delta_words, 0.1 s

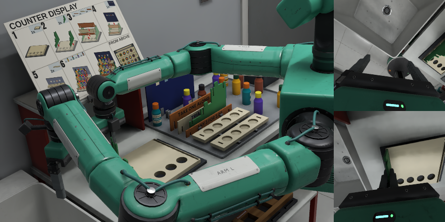R -244 810 1324, 0 100 1, 70 -1 71, 5. L -284 680 978, 0 100 0, 32 0 95, 110. Base. Camera 939, -4 46 89, 100 8 0

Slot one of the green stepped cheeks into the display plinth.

R right 1 down 8 tipaway 0 close 5 L right 0 B500500500
